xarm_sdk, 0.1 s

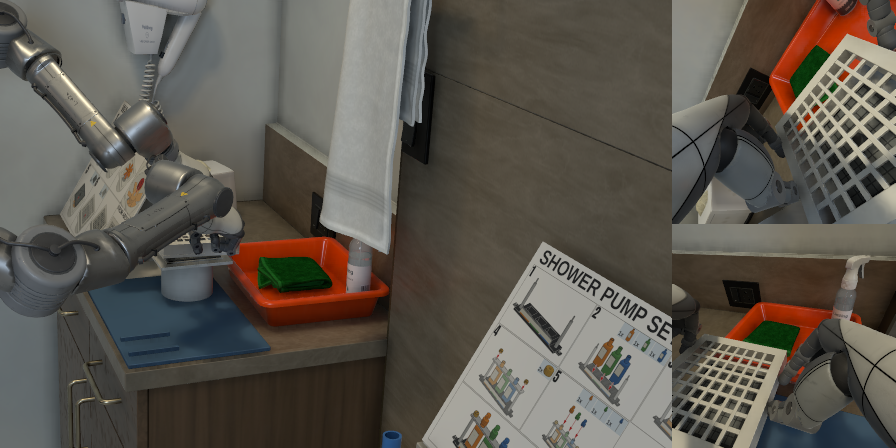R 776 86 129, -5 58 -82, 100 4 -3, 11, tips 15 31 134, 16 70 135, 7 47 79, -11 43 70. L 771 247 135, -5 37 -93, -100 -5 4, 19, tips 15 -26 134, 16 -75 135, 7 -47 78, -11 -44 69. Base. Camera 292 -1726 818, 35 88 -32, 93 -35 6
right.set_servo_cartesian([776.1, 86.3, 129.3, -177.6, -35.2, 90.6])
right.set_gripper_position(92)
right.move_thumb(15.3, 31.0, 134.1)
right.move_index(16.1, 69.9, 135.3)
right.move_middle(6.9, 46.9, 78.9)
right.move_ring(-10.5, 43.3, 69.8)
left.set_servo_cartesian([770.6, 247.5, 135.4, 177.5, 22.1, -88.2])
left.set_gripper_position(153)
left.move_thumb(14.5, -26.2, 134.4)
left.move_index(15.6, -75.4, 134.8)
left.move_middle(6.9, -46.8, 78.4)
left.move_ring(-10.7, -43.7, 69.3)
base.move(0.0, 0.0, 0.0)

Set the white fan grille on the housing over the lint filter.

right.set_servo_cartesian([771.9, 93.7, 119.9, -177.6, -35.7, 91.0])
right.set_gripper_position(79)
right.move_thumb(15.3, 31.4, 133.8)
right.move_index(16.7, 68.9, 135.1)
right.move_middle(6.8, 46.8, 79.2)
right.move_ring(-10.5, 43.3, 70.3)
left.set_servo_cartesian([767.7, 244.6, 125.1, 177.4, 21.9, -88.7])
left.set_gripper_position(144)
left.move_thumb(14.8, -27.0, 134.2)
left.move_index(16.5, -75.2, 134.7)
left.move_middle(6.7, -46.7, 78.8)
